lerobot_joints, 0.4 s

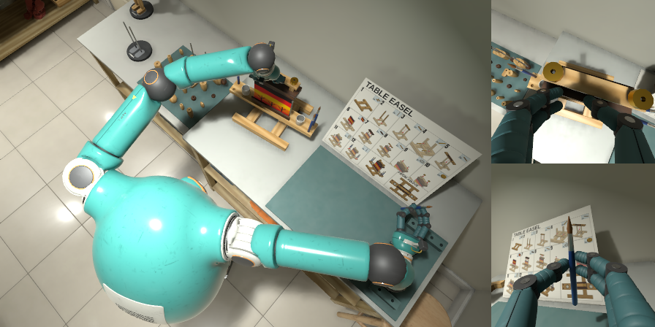R joints 8 113 -76 89 106 91 124, 337 -718 151, 99 -12 9, -9 -97 -22, 6, tips 0 -13 145, 12 9 147, -12 10 146. L joints 127 14 -64 57 -108 96 -23, 590 -132 266, 43 1 -90, -1 -100 -1, 30, tips 0 24 145, 12 -23 147, -12 -23 147. Torso joints 416. Base. Camera -25 -278 1102, 33 13 -93, 32 -95 -2
{"right_j1.pos": 7.6, "right_j2.pos": 112.8, "right_j3.pos": -75.7, "right_j4.pos": 89.1, "right_j5.pos": 105.9, "right_j6.pos": 91.0, "right_j7.pos": 124.4, "right_grip.pos": 5, "right_thumb_x.pos": 0.0, "right_thumb_y.pos": -13.2, "right_thumb_z.pos": 145.3, "right_index_x.pos": 11.5, "right_index_y.pos": 9.5, "right_index_z.pos": 146.7, "right_middle_x.pos": -11.5, "right_middle_y.pos": 10.1, "right_middle_z.pos": 146.5, "left_j1.pos": 127.2, "left_j2.pos": 14.2, "left_j3.pos": -64.3, "left_j4.pos": 56.6, "left_j5.pos": -108.2, "left_j6.pos": 95.6, "left_j7.pos": -22.9, "left_grip.pos": 24, "left_thumb_x.pos": 0.0, "left_thumb_y.pos": 24.1, "left_thumb_z.pos": 145.4, "left_index_x.pos": 11.5, "left_index_y.pos": -23.1, "left_index_z.pos": 146.8, "left_middle_x.pos": -11.5, "left_middle_y.pos": -23.1, "left_middle_z.pos": 146.8, "t1.pos": 415.9, "forward.pos": 0.0, "left.pos": 0.0, "turn_left.pos": 0.0}

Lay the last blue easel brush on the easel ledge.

{"right_j1.pos": 9.7, "right_j2.pos": 113.5, "right_j3.pos": -71.6, "right_j4.pos": 98.7, "right_j5.pos": 95.1, "right_j6.pos": 95.3, "right_j7.pos": 119.5, "right_grip.pos": 0, "right_thumb_x.pos": 0.0, "right_thumb_y.pos": -7.4, "right_thumb_z.pos": 143.1, "right_index_x.pos": 11.5, "right_index_y.pos": 4.9, "right_index_z.pos": 145.0, "right_middle_x.pos": -11.5, "right_middle_y.pos": 5.9, "right_middle_z.pos": 144.8, "left_j1.pos": 127.2, "left_j2.pos": 14.1, "left_j3.pos": -64.3, "left_j4.pos": 56.4, "left_j5.pos": -108.3, "left_j6.pos": 95.5, "left_j7.pos": -22.8, "left_grip.pos": 25, "left_thumb_x.pos": 0.0, "left_thumb_y.pos": 25.4, "left_thumb_z.pos": 145.6, "left_index_x.pos": 11.5, "left_index_y.pos": -22.8, "left_index_z.pos": 147.0, "left_middle_x.pos": -11.5, "left_middle_y.pos": -22.8, "left_middle_z.pos": 147.0, "t1.pos": 415.9, "forward.pos": 0.0, "left.pos": 0.0, "turn_left.pos": 0.0}
